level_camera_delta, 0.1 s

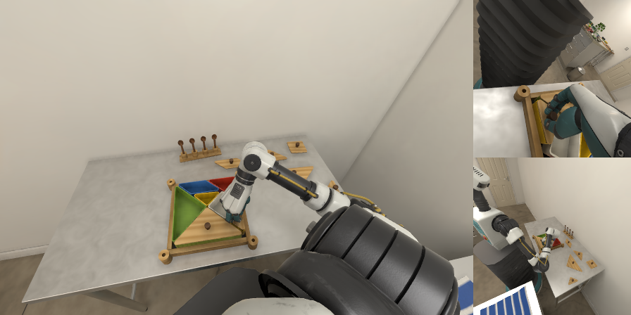R 6 596 302, 1 100 2, -57 2 -82, 8, tips 15 33 124, 24 54 125, 5 59 125, -10 43 56, -22 42 51. Base. Head -40 46. Camera 1530, 0 72 69, 100 0 0

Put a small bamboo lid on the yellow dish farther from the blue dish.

R500503501500500500492t499509497i500499499m500493497r500499500l500500500 B500500500
